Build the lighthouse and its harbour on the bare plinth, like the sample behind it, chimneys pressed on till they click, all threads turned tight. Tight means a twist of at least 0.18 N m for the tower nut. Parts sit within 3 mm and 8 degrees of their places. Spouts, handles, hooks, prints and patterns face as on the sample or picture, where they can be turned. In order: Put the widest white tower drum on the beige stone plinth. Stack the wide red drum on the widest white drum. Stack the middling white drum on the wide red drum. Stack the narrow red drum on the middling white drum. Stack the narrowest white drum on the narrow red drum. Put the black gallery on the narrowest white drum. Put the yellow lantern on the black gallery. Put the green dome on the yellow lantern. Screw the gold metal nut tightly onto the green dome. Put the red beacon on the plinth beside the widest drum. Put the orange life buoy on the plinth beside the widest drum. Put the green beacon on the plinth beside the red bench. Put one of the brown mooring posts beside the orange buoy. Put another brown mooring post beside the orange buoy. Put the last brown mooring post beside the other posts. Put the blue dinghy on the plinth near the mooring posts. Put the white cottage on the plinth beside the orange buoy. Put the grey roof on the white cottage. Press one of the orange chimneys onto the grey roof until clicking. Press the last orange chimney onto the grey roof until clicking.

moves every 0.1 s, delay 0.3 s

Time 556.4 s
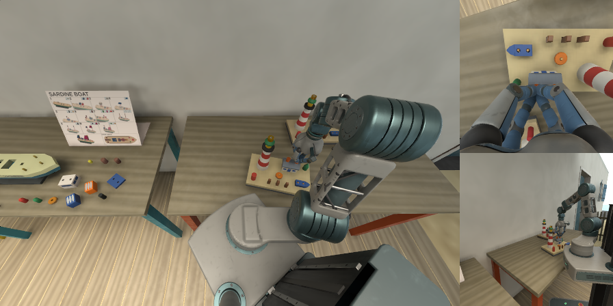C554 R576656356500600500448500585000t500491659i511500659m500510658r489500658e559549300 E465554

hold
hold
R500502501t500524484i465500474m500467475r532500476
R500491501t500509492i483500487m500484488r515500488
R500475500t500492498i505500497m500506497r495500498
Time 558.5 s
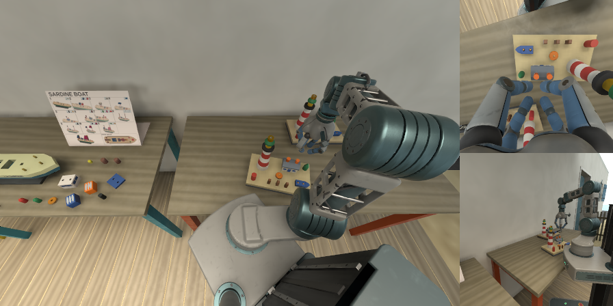C554 R575634356500600500448500585026t500478658i523500657m500523658r478500657e555547291 E465554

done
